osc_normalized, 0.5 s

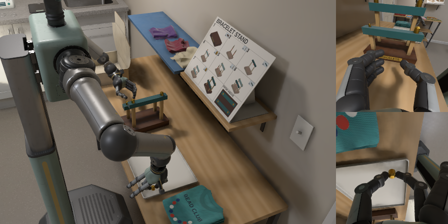R 290 -395 52, -3 21 -98, -100 4 4, 14, tips 0 -16 145, 23 102 130, 0 15 145, -23 102 130. L 386 231 90, 20 -94 -26, -98 -21 0, 36, tips 0 28 144, 23 -26 147, 0 -26 146, -23 -26 146. Base. Camera -21 -1181 1113, 33 72 -61, 92 -39 3

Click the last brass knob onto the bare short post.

[0.064, 0.094, 0.066, 0.001, 0.005, -0.090, 1.00, 0.000, 0.000, 0.000, 0.000, 0.000, 0.000, 0.000, 0.000, 0.000, 0.000, 0.000, 0.000, 0.000, 0.000, 0.000, 0.000, 0.000, 0.000, 0.43, 0.000, 0.000, 0.000, 0.000, 0.000, 0.000, 0.000, 0.000, 0.000, 0.000, 0.000, 0.000, 0.000, 0.000, 0.000]
